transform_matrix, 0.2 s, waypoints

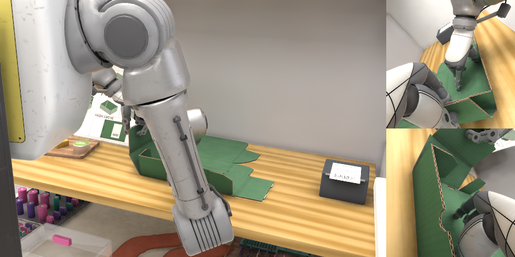R 574 -231 13, 19 -22 -96, 83 56 3, 74, tips 9 -11 133, 16 112 134, 6 47 80, -11 43 71. L 614 -67 106, 1 -9 -100, -10 99 -9, 0, tips 18 -39 122, 20 -53 123, 7 -51 69, -11 -46 60. Base. Camera -566 -444 540, 93 16 -31, 18 -98 3
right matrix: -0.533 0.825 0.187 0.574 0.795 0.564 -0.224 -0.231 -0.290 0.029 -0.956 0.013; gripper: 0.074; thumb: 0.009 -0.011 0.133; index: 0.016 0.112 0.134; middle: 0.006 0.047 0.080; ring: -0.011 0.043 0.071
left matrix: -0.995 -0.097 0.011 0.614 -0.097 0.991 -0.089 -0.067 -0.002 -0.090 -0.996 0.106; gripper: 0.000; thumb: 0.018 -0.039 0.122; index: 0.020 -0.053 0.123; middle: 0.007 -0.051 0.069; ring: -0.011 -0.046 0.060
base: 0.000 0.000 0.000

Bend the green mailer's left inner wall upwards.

right matrix: -0.541 0.824 0.168 0.572 0.794 0.566 -0.221 -0.232 -0.277 0.014 -0.961 -0.003; gripper: 0.059; thumb: 0.011 0.005 0.137; index: 0.021 0.098 0.138; middle: 0.006 0.047 0.081
left matrix: -0.994 -0.105 0.007 0.611 -0.105 0.990 -0.092 -0.082 0.003 -0.092 -0.996 0.111; thumb: 0.018 -0.038 0.122; index: 0.020 -0.052 0.123; middle: 0.007 -0.052 0.070; ring: -0.011 -0.045 0.061
